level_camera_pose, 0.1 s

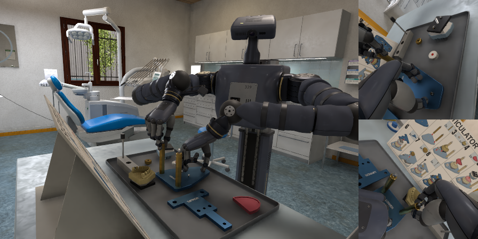R -44 216 659, 0 100 0, -57 0 -82, 2, tips 15 36 124, 17 63 126, 7 45 70, -10 42 62, -22 41 56. L 60 298 677, 0 100 0, 99 0 -17, 40, tips 15 -19 124, 24 -74 125, 6 -75 125, -9 -40 66, -22 -39 59. Camera 330, 1 20 98, 100 -3 0
R489554415500600500443500418002t500500500i500500500m500500500r500500500l500500500 L515574419500600500599500483040t500500500i500500500m500500500r500500500l500500500

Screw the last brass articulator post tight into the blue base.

R489554415500600500443500418006t502496499i498503499m500500499r500500499 L515577419500600500599500483037t502498500
